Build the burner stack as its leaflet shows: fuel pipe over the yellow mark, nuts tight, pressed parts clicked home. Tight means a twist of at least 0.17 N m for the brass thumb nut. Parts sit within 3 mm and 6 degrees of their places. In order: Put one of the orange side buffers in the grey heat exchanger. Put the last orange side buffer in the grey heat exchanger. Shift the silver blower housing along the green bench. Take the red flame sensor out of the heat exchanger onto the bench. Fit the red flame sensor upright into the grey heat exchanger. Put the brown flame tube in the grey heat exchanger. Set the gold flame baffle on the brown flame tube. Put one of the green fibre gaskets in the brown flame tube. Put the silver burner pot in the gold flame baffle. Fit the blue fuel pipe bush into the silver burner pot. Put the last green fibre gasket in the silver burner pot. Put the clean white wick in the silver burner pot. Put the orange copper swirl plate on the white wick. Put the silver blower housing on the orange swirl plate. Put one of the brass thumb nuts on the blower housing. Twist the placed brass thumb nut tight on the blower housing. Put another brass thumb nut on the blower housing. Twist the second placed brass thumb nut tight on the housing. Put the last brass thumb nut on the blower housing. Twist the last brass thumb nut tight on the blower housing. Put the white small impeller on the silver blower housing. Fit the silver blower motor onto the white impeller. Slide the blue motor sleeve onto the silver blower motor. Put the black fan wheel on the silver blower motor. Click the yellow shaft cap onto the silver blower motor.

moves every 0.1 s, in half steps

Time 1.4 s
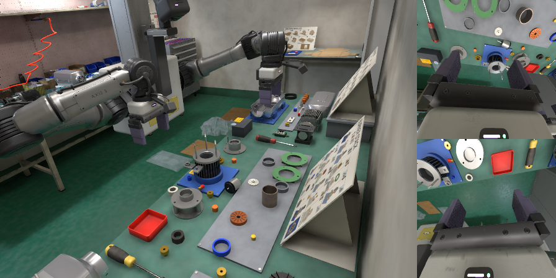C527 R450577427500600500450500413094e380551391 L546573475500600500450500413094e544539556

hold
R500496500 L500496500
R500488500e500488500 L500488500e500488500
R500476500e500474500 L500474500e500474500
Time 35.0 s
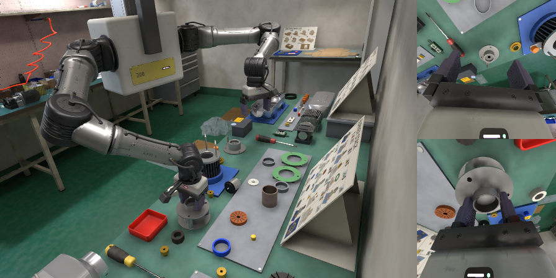C527 R473639422495599513416489554049e408550400 L538598510500600500407500462094e565533585

R500506500
R500504500
hold
hold
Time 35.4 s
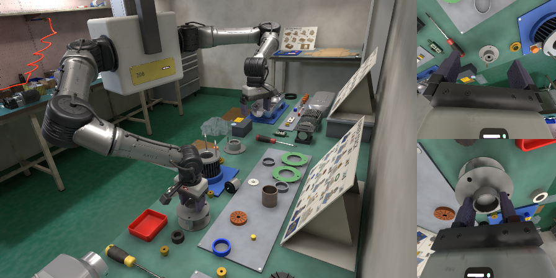C527 R473640422495599513416488553049e408551400 L538598510500600500407500462094e565533585

R500500500500500500513
hold
hold
hold
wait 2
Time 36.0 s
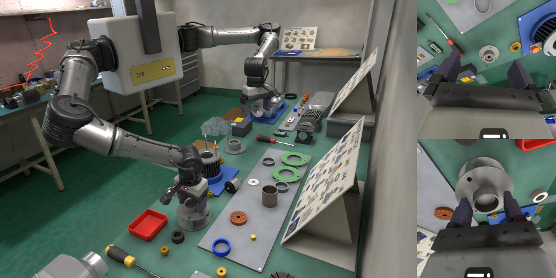C527 R473640422495599513416488553062e408551400 L538598510500600500407500462094e565533585

R500488500
R500464500
R499446520504502496500e484466489
R498444558512504488500
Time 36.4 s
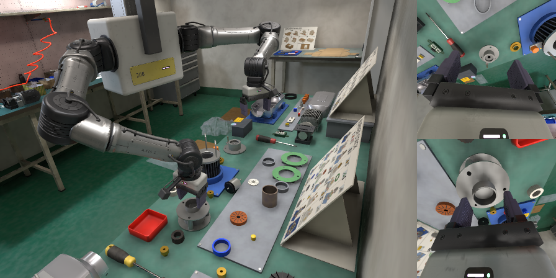C527 R473634423496599514416489554062e406547399 L538598510500600500407500462094e565533585

R497468594517506481500
R498506612519508477500
R500538604517508479465
R499552580515506483500
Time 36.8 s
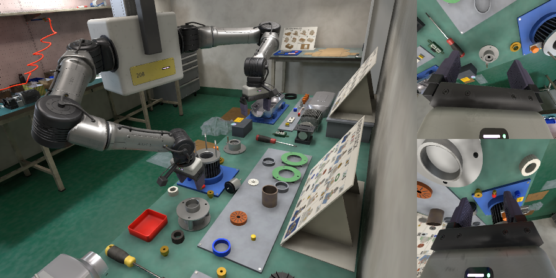C527 R473633443511596525418494557062e403552399 L538598510500600500407500462094e565533585

R500550554512504488500e503544514
R499538532506504492500e502528510
R499524518504502496500
hold
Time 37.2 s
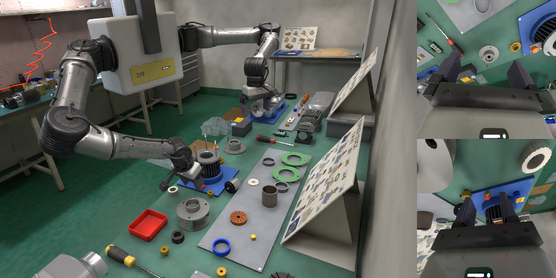C527 R472641451517594530419496559044e403558401 L538598510500600500407500462094e565533585

R500502502
hold
hold
hold
hold
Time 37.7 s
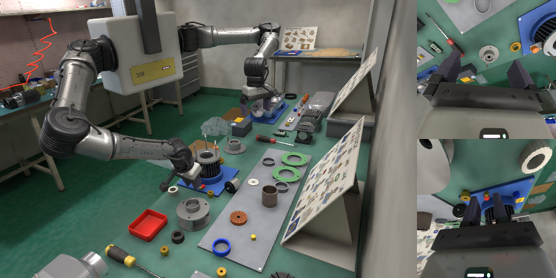C527 R472641452517594531419496559027e403559401 L538598510500600500407500462094e565533585

R506520506498498498500
R515538513
R515544517
R515538515500498500500
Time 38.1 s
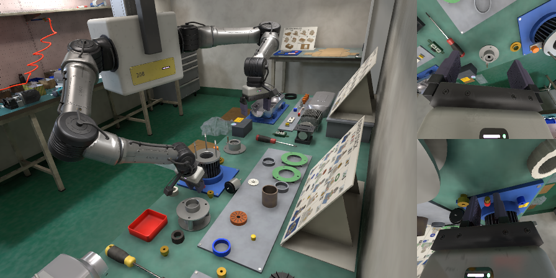C527 R475648454518594530418497558027e406563404 L538598510500600500407500462094e565533585

R508534510
R508528510
R504516506
hold
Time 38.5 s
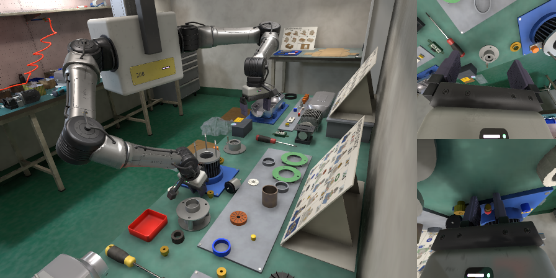C527 R476653456517594530418497557027e409567406 L538598510500600500407500462094e565533585

R500500500
R500500500500500500473
hold
hold
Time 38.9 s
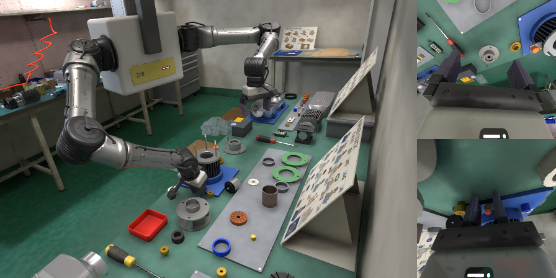C527 R476653456517594530418497557021e409567406 L538598510500600500407500462094e565533585

hold
hold
hold
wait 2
R490478490e492478488
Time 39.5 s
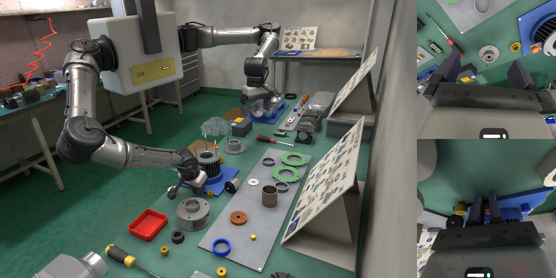C527 R476653456517594530418497557013e409567406 L538598510500600500407500462094e565533585

R477456475496498500500
R450440450490490502500
R423444431484482507500
R405462419478476509500e429436471
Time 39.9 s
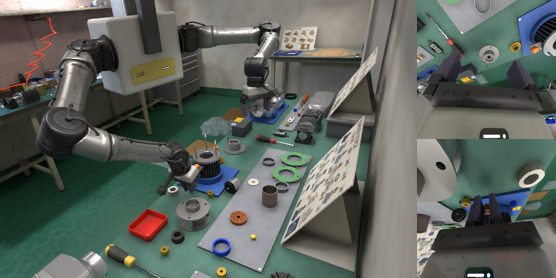C527 R467643447514596525415499552013e399557400 L538598510500600500407500462094e565533585

R403486420476474511500e433446478
R419518433480478509500
R442544452486484507500
R469552475492492504500
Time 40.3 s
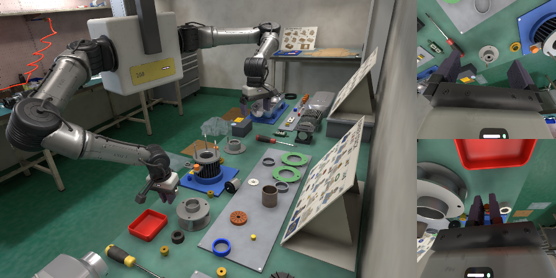C527 R450645433506599514408500538013e388551398 L538598510500600500407500462094e565533585

R490540490
R500522498
R500508500
hold
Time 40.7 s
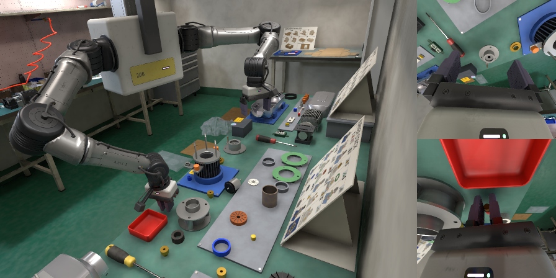C527 R449650432505599512407500537013e389554399 L538598510500600500407500462094e565533585

hold
R500502500
R500506500
R500510500
R500510500
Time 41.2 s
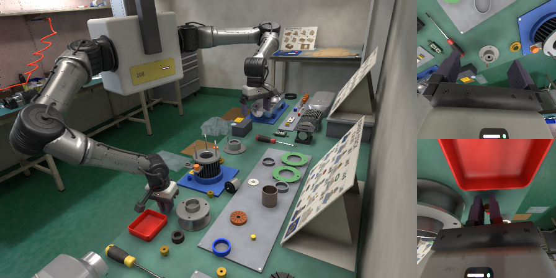C527 R449651432505599512407500537013e389555399 L538598510500600500407500462094e565533585

R500510500
R500510500
R500510500
R500510500
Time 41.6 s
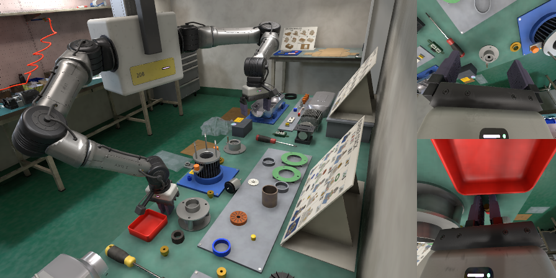C527 R449653432505599512407500537013e389556399 L538598510500600500407500462094e565533585

R500508500
hold
hold
R500502500500500500510
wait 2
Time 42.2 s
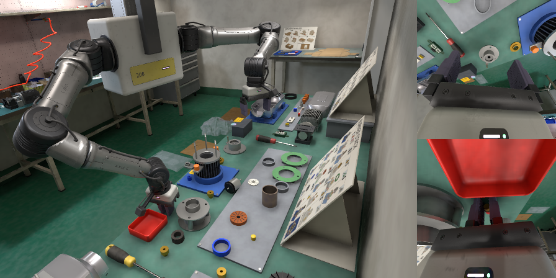C527 R449654432505599512407500537013e390557399 L538598510500600500407500462094e565533585

hold
hold
hold
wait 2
R502498506492498502500e516496499
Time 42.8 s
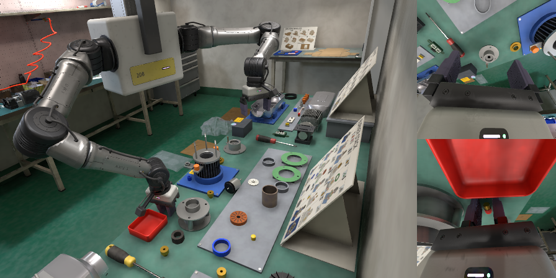C527 R449655432505599512407500537023e390557399 L538598510500600500407500462094e565533585

R507496514484496507500
R511496522482496507500e526516507
R511498526484498507500e514530511
R509502530490498504500
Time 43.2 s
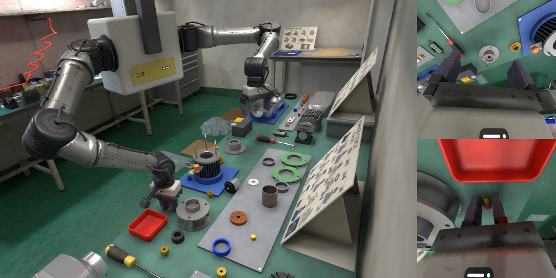C527 R451654436501600501406500535023e394559401 L538598510500600500407500462094e565533585

R509504526
R509502516
hold
hold
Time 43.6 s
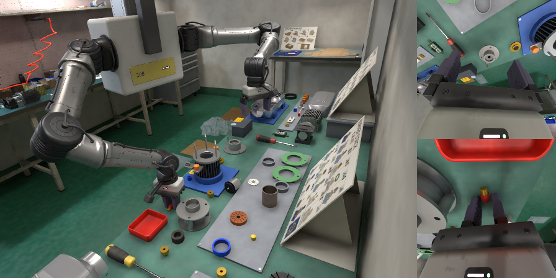C527 R452654439500600500406500535023e397562402 L538598510500600500407500462094e565533585

R498500500500500500476
hold
hold
hold
hold
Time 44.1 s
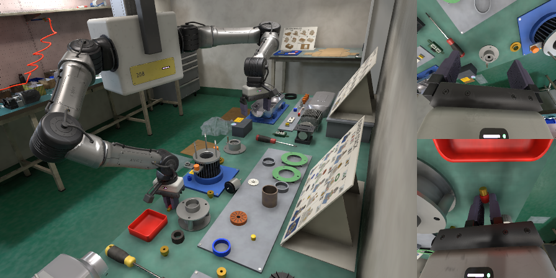C527 R452654439500600500406500535014e396562402 L538598510500600500407500462094e565533585

hold
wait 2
R502478502504500498500
R504456508510500496500
R509446522526500491500
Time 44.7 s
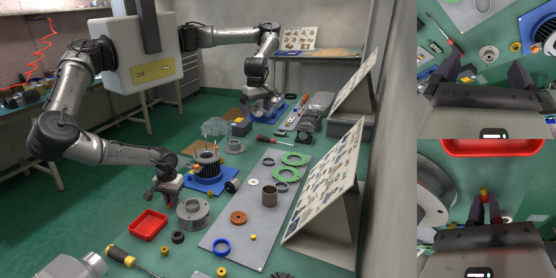C527 R452650440502600502406501535013e395560401 L538598510500600500407500462094e565533585

R511452540542500486500
R518456547549500482500e468484493
R518458549553500480500e470488495
R520460547553500480500
